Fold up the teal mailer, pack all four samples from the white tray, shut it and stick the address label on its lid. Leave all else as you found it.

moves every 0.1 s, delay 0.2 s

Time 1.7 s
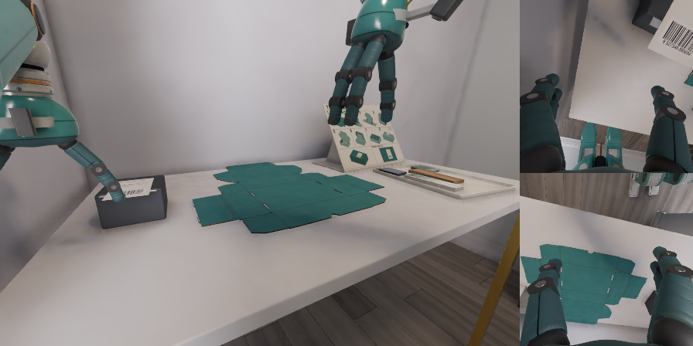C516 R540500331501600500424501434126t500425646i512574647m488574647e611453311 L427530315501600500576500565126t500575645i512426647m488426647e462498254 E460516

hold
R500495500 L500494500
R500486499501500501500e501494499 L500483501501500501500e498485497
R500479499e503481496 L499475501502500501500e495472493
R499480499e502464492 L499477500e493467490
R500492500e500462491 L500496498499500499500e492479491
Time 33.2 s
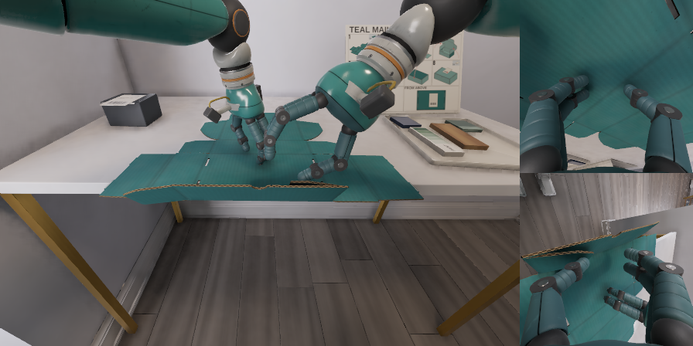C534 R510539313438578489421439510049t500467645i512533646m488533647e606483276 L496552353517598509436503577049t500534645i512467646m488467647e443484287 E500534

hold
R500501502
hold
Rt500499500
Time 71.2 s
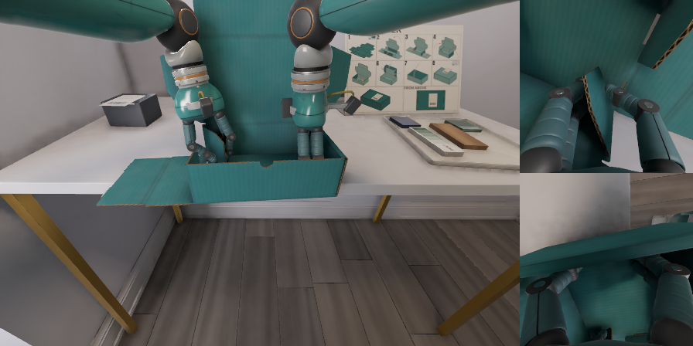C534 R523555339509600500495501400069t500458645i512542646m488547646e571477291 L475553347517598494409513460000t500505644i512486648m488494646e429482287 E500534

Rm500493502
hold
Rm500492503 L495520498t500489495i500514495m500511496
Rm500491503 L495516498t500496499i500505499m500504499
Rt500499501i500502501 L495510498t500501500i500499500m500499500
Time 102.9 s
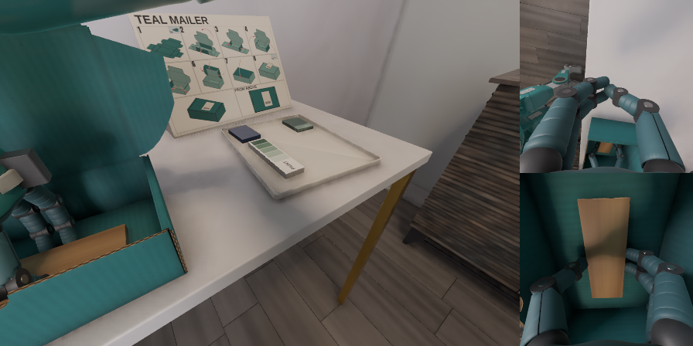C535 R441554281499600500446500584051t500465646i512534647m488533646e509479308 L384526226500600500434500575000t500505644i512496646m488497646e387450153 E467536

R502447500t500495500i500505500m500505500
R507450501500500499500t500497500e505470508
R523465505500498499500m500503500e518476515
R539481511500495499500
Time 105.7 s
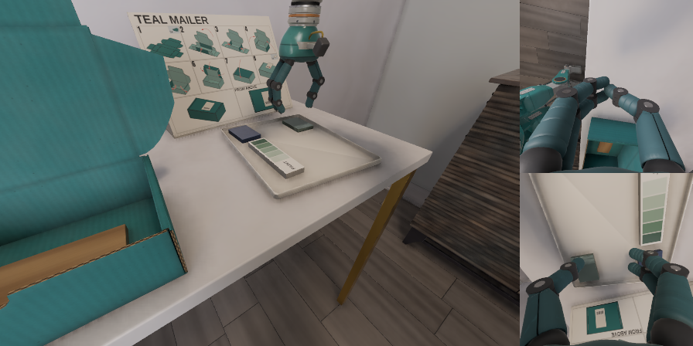C535 R520536373500600499410499456064t500459646i512540646m488540646e576464327 L384526226500600500434500575000t500505644i512496646m488497646e387450153 E467536

R506508530501499500500
R502504516
R500501505
hold
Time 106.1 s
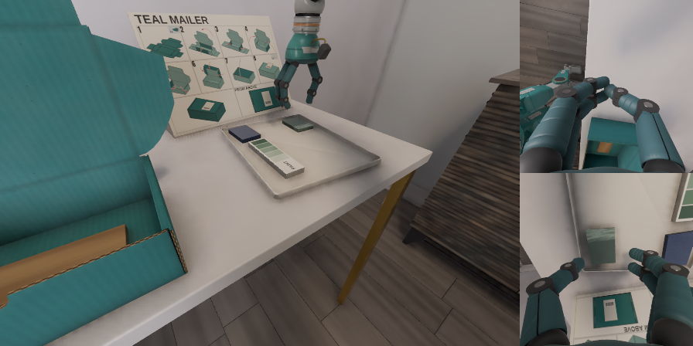C535 R524540390499600499414499449064t500459646i512540646m488540646e562469328 L384526226500600500434500575000t500505644i512496646m488497646e387450153 E467536

hold
hold
R499516502500499499500t500501500i500499500m500499500
R499530503500498499500t500504500i500497500m500497500
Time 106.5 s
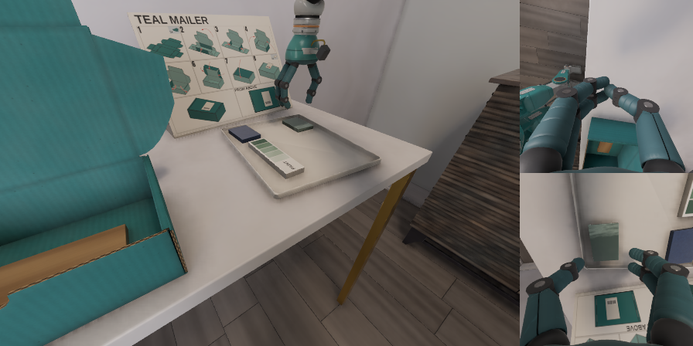C535 R524540392500600500414499449064t500459646i512540646m488540646e560470328 L384526226500600500434500575000t500505644i512496646m488497646e387450153 E467536

R498529502t500501500i500499500m500499500
R499518501
R500514500
R501513500
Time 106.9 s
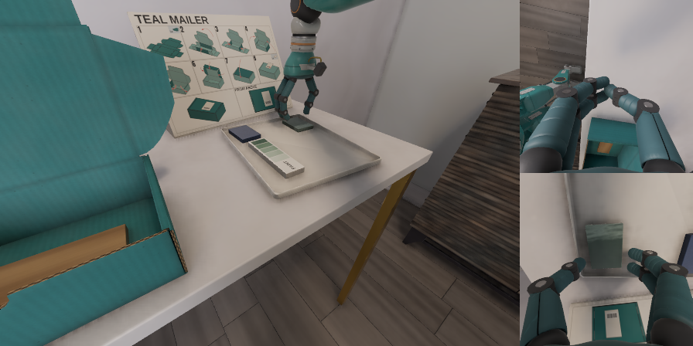C535 R523549393501600500415500448060t500461646i512538646m488538646e555475327 L384526226500600500434500575000t500505644i512496646m488497646e387450153 E467536

R499508500
hold
hold
Rt500504500i500496500m500496500
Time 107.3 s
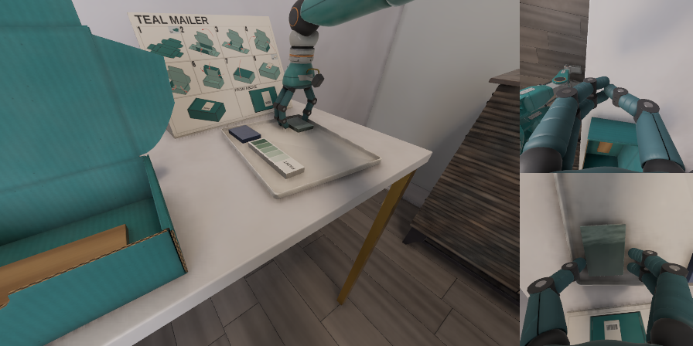C535 R523554393500600500415500447060t500462645i512539646m488538646e553478326 L384526226500600500434500575000t500505644i512496646m488497646e387450153 E467536

Rt500505500i500490500m500495500
Ri500495500
R500502500t500505500i500495500m500495500
Rt500500499i500501500m500495500
Rt500503500i500498500m500498500
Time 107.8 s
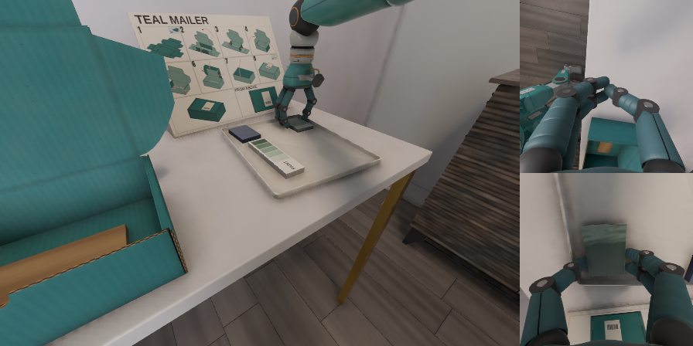C535 R523554393500600500415500448053t500464646i512534647m488535646e553478326 L384526226500600500434500575000t500505644i512496646m488497646e387450153 E467536

Rt500510498i500493499m500494499
Rt500517496i500488498m500489498
R500500500t500519495i500486497m500487497
R500488500t500518496i500485497m500486497
R500475500
R500467500e514478503
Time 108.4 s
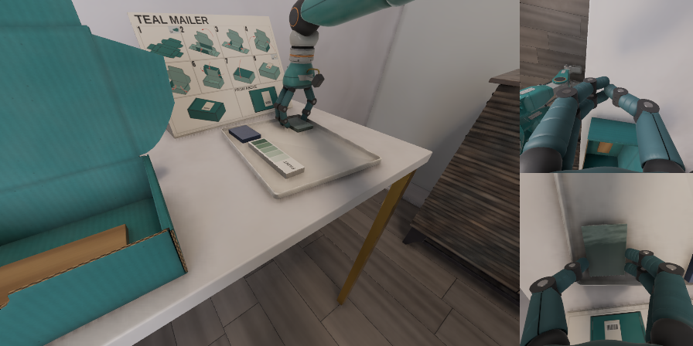C535 R523554392501600500415500447050t500466645i512533646m488533646e553478326 L384526226500600500434500575000t500505644i512496646m488497646e387450153 E467536

R500469499
R500481500
R500494500
hold
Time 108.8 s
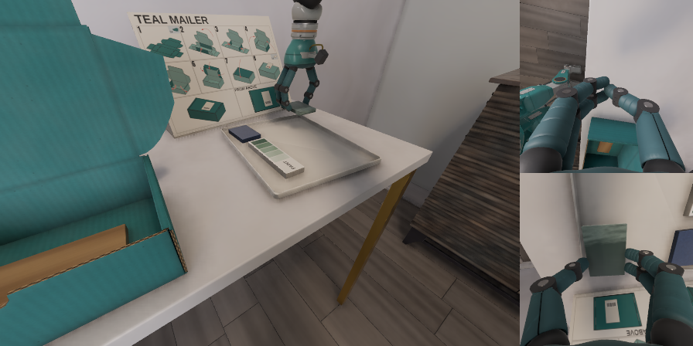C535 R523541393500600500415500448050t500466645i512533646m488533646e558471328 L384526226500600500434500575000t500505644i512496646m488497646e387450153 E467536

hold
R495496486500501500500
R491494471500502500500
R490493463500505500500
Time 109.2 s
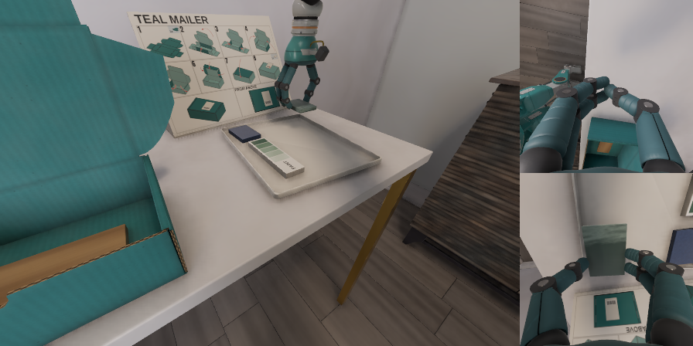C535 R523540392501600500415500448050t500466645i512533646m488533646e558470328 L384526226500600500434500575000t500505644i512496646m488497646e387450153 E467536

R487494457500510500500
R484495452500514500500
R483496451499517500500e518489496
R482495451499518500500
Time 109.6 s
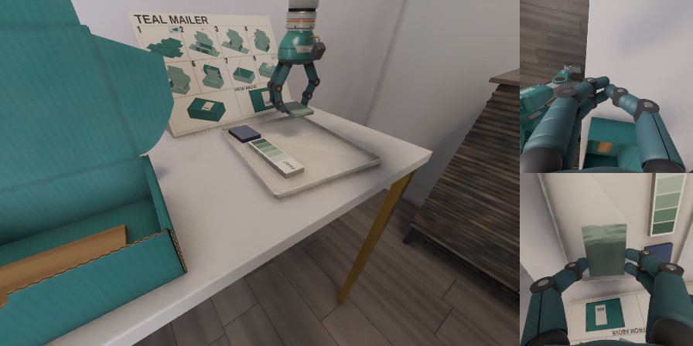C535 R518538374500600501410501457050t500466645i512533646m488533646e572465327 L384526226500600500434500575000t500505644i512496646m488497646e387450153 E467536

R481495451499518500500
R480495452499518500500
R479495453499518500500
R477495453499518500500
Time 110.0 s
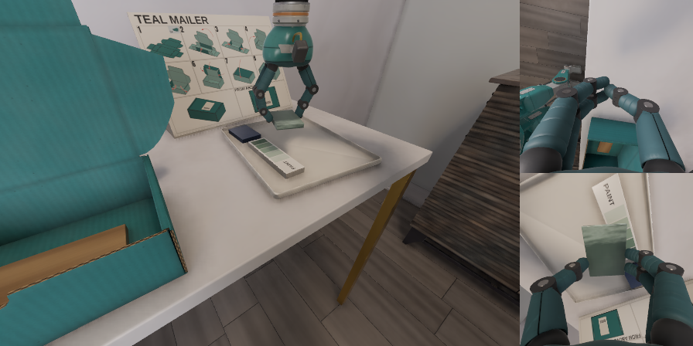C535 R511536353500600501402501483050t500466645i512533646m488533646e578462326 L384526226500600500434500575000t500505644i512496646m488497646e387450153 E467536

R475495454499519500500e486498503
R474494455500519500500e481498504
R473494456500518500500e477500504
R472495456499518500500e472503504
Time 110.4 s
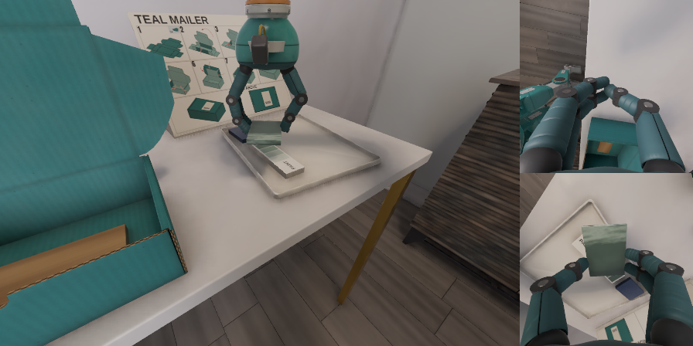C535 R501533332500600500401500510050t500466645i512533646m488533646e575461327 L384526226500600500434500575000t500505644i512496646m488497646e387450153 E467536

R470495458499518501500e468503503
R468495459500519500500e463503502
R466495460500519500500e458503500
R463495462499518501500
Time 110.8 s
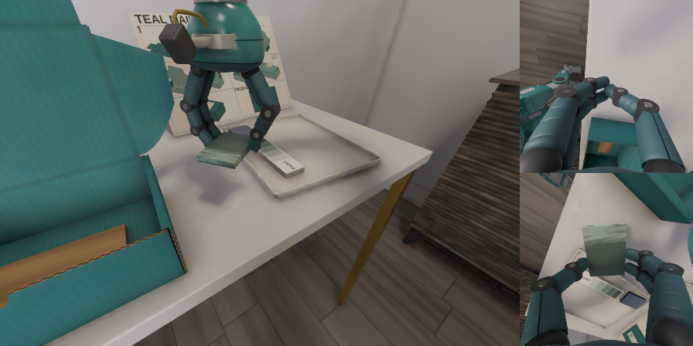C535 R489531313500600500407500537050t500466645i512533646m488533646e563462328 L384526226500600500434500575000t500505644i512496646m488497646e387450153 E467536

R462496464499518500500
R460495466500518500500
R459496468500518501500
R457497470499518501500
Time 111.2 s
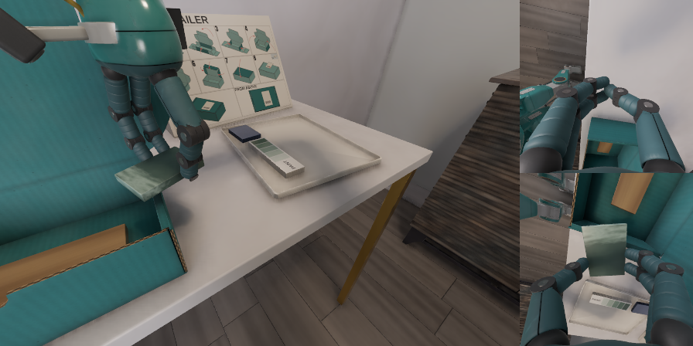C535 R473529296501600500421501561050t500466645i512533646m488533646e543463327 L384526226500600500434500575000t500505644i512496646m488497646e387450153 E467536

R455498473499517500500
R454499476500515500500e454499476
R453500479500511501500e456498473
R455505482500506501500
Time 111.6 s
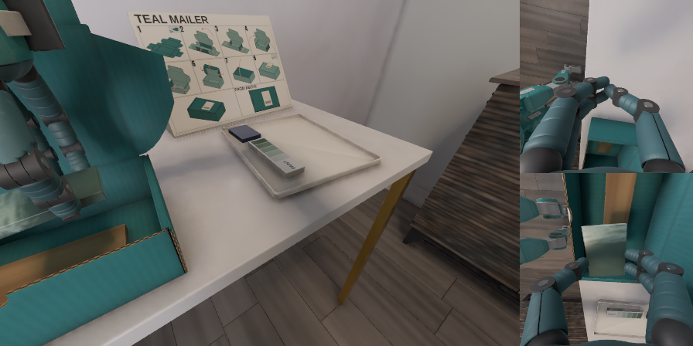C535 R454528283501600499439501579050t500466645i512533646m488533646e522465319 L384526226500600500434500575000t500505644i512496646m488497646e387450153 E467536

R463519488
R474532494
R487541498500500501500
R497543500
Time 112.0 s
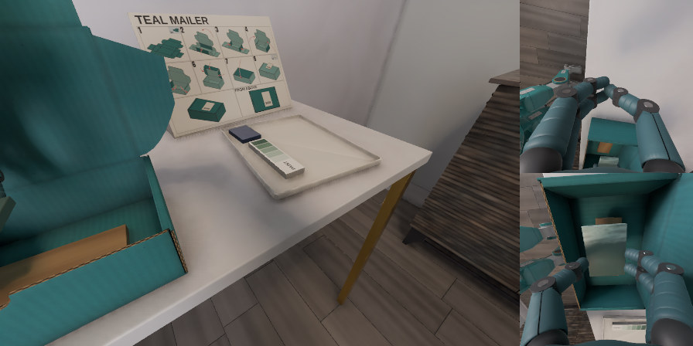C535 R436534276501600499446501584050t500466645i512533646m488533646e505467307 L384527226500600500434500575000t500505644i512496646m488497646e387450153 E467536

R501535501
R501524501
R500512501
hold
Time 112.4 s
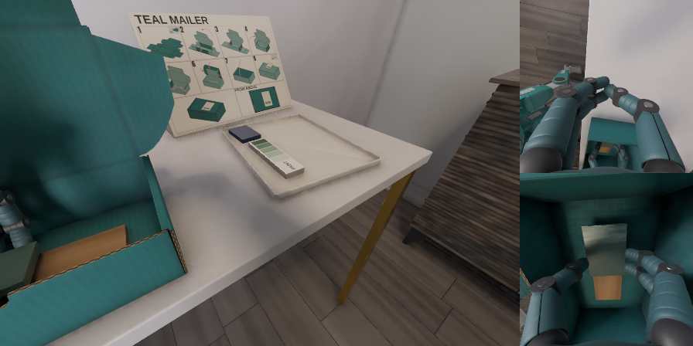C535 R434550276500600499446501584050t500466645i512533646m488533646e502477302 L384526226500600500434500575000t500505644i512496646m488497646e387450153 E467536

hold
Rt500516497i500487498m500488498
Rt500507499i500494499m500494499
R500500500t500499500i500501500m500501500
R501496500t500498500i500502500m500502500
R501477500t500498500i500503500m500503500e499484504
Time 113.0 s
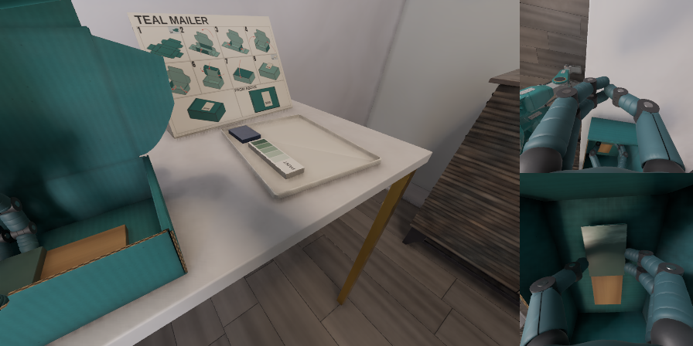C535 R434551276500600500446500584050t500466645i512533646m488533646e502479302 L384526226500600500434500575000t500505644i512496646m488497646e387450153 E467536

R501456500t500497500i500504500m500504500e500472507
R505448500t500495500i500505500m500505500
R512452501500501499500
R526461505500505499500
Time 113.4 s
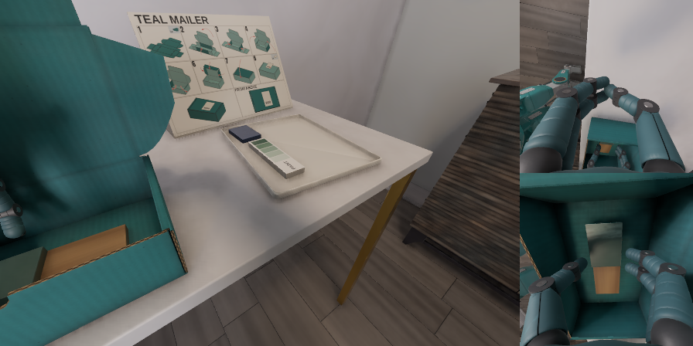C535 R434541276500600500446500584056t500463645i512536646m488536646e503472304 L384526226500600500434500575000t500505644i512496646m488497646e387450153 E467536

R539472509500510500500
R545480513500515500500
R544485516500518499500e539488524
R542488520500519499500
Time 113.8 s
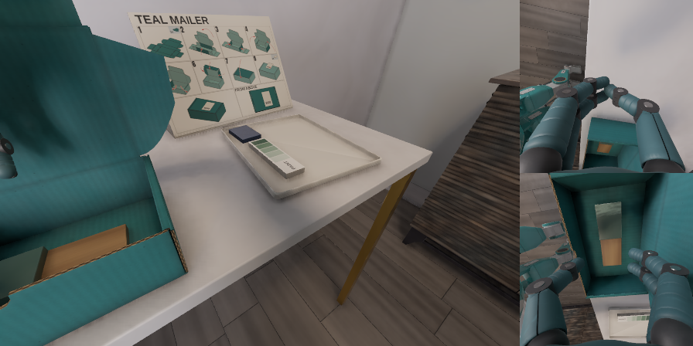C535 R445524278499600500453500588063t500459645i512539646m488539646e511463312 L384526226500600500434500575000t500505644i512496646m488497646e387450153 E467536

R541490523500519499500
R539491526499518499500
R537494529499518499500
R534496533500519500500
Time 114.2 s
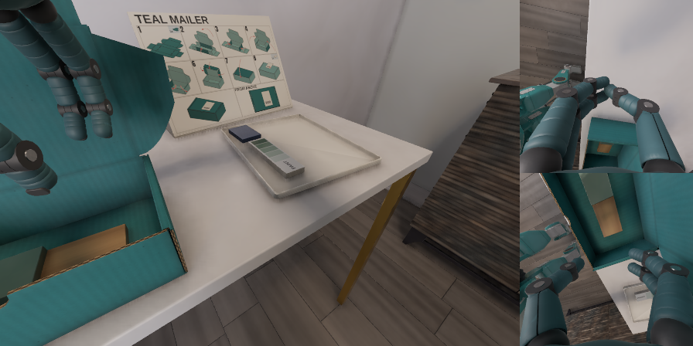C535 R463518287500600501479499598063t500459645i512539646m488539646e529459322 L384526226500600500434500575000t500505644i512496646m488497646e387450153 E467536

R532498536500519500500
R529500538500518500500
R525503540500518499500e534496502
R521505542500519499500
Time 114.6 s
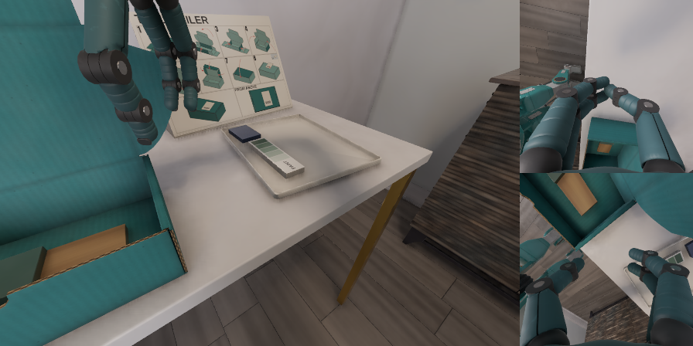C535 R478516301499600500507500600063t500459645i512539646m488539646e548458327 L384526226500600500434500575000t500505644i512496646m488497646e387450153 E467536

R519507543500519500500
R516509544500518500500
R513510545500518500500
R510512545500519500500
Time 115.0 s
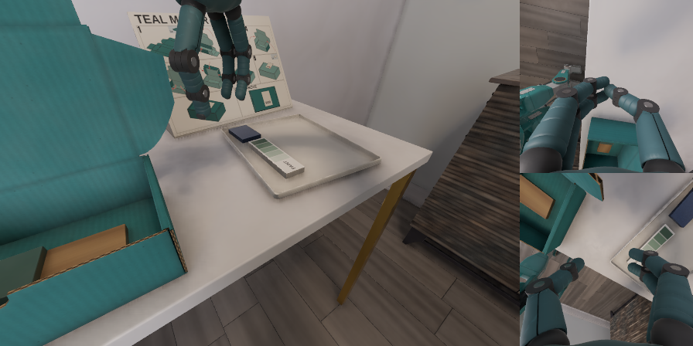C535 R488518320500600500534500594063t500459645i512539646m488539646e562457328 L384526226500600500434500575000t500505644i512496646m488497646e387450153 E467536

R508514545501519500500
R506516545501518500500
R504517544500518500500
R502520544500517500500
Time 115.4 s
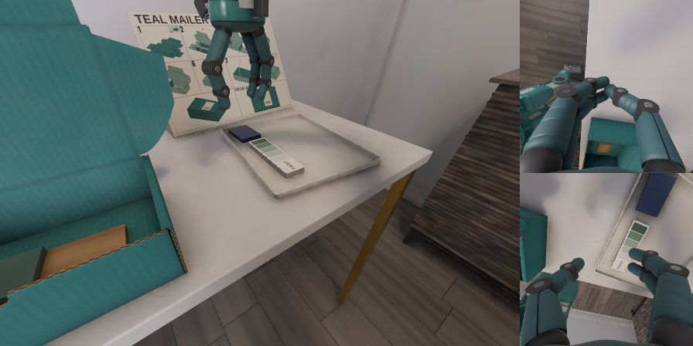C535 R492523340500600499560500580063t500459645i512539646m488539646e565460328 L384526226500600500434500575000t500505644i512496646m488497646e387450153 E467536

R500523545501515500500
R499527544501509500500e475513500
R498528539501504500500
R498517524
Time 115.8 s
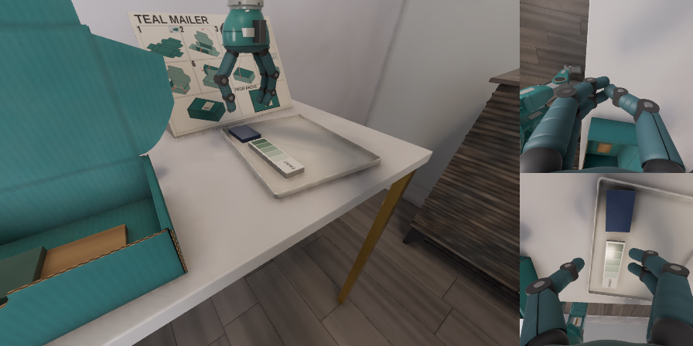C535 R493532359500600499578500563063t500459645i512539646m488539646e560465328 L384526226500600500434500575000t500505644i512496646m488497646e387450153 E467536

R499507508
hold
hold
hold
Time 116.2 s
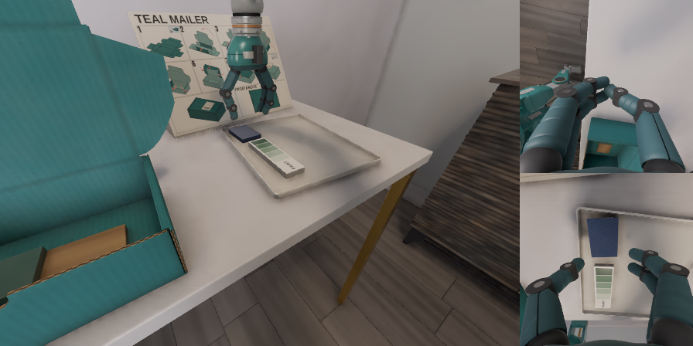C535 R492540370500600499580500560063t500459645i512539646m488539646e552470327 L384526226500600500434500575000t500505644i512496646m488497646e387450153 E467536

hold
R496515501500501500500t500501500
R493529502500502500500
R494528501
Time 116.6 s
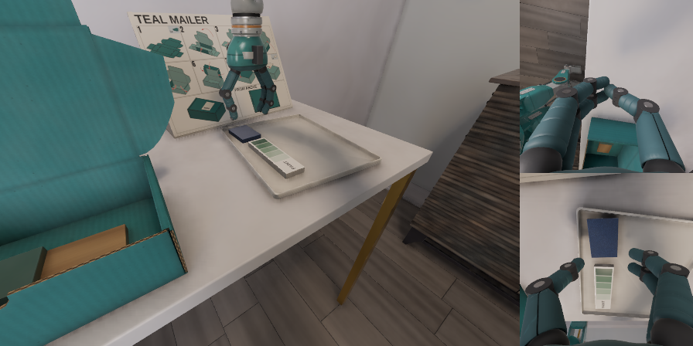C535 R492540370500600500580500560063t500459645i512539646m488539646e552470327 L384526226500600500434500575000t500505644i512496646m488497646e387450153 E467536

R498518501
R500514500
R500513499
R500509500
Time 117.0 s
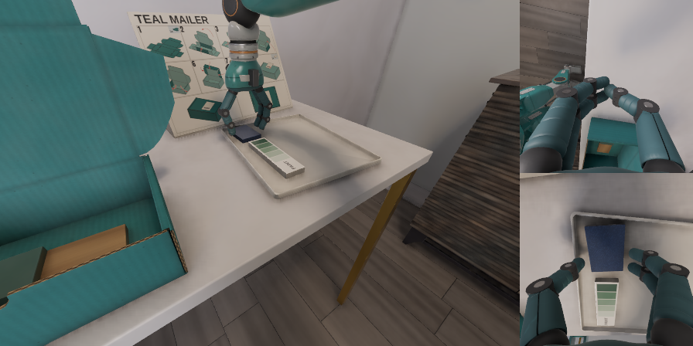C535 R490551371500600500581500558063t500460645i512539646m488539646e547476326 L384526226500600500434500575000t500505644i512496646m488497646e387450153 E467536

hold
Ri500500501m500500501
hold
Rt500504501i500496501m500496501
Rt500505500i500489500m500489500
hold
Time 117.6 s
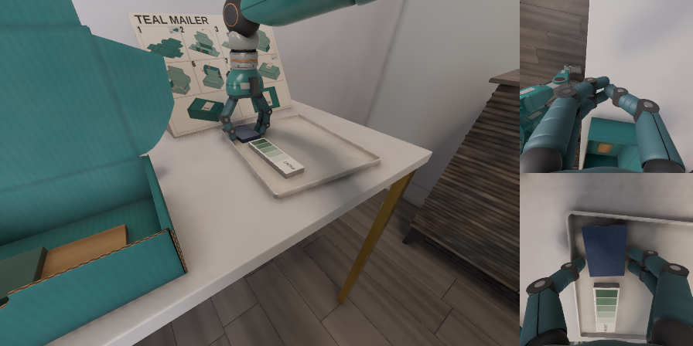C535 R490554371500600500581500559062t500461645i512539646m488539646e547478326 L384526226500600500434500575000t500505644i512496646m488497646e387450153 E467536

Rt500505500i500495500m500495500
hold
Rt500511498i500494499m500494499
Rt500517496i500488498m500488498
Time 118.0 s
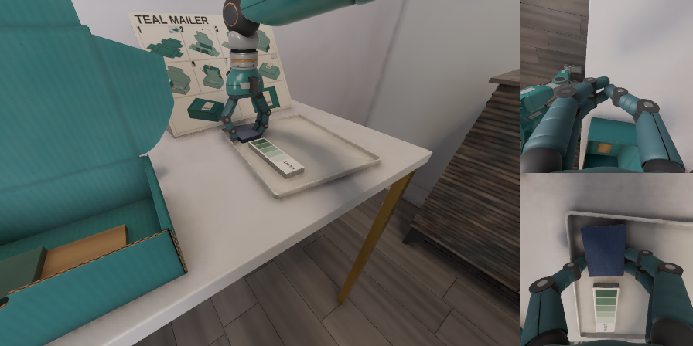C535 R490554371501600500581499559052t500464646i512533647m488533647e547478326 L384526226500600500434500575000t500505644i512496646m488497646e387450153 E467536

Rt500519495i500486497m500486497
R500499500t500519495i500484496m500484496
R500488499m500484497
R500475499500500501500i500485497
R500468500m500485497
